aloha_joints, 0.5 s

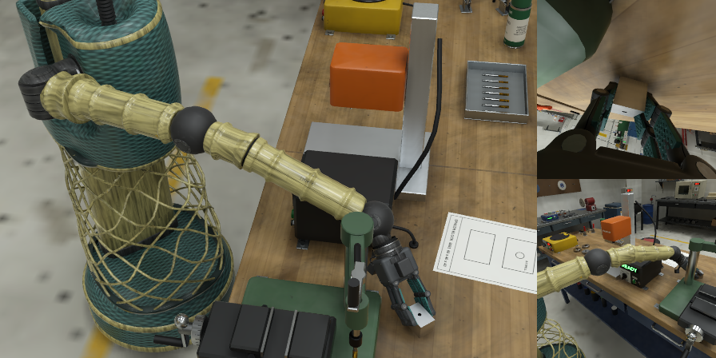R joints 103 -23 18 29 -52 -38 56, 1123 207 35, 73 -3 -68, 4 100 0, 40. Torso joints 557. Camera 1896 -610 1476, -63 37 -68, 55 84 -5
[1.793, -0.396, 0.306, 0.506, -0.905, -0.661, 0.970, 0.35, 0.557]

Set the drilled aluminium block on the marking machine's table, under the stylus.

[1.827, -0.397, 0.310, 0.535, -0.896, -0.662, 0.976, 0.27, 0.557]
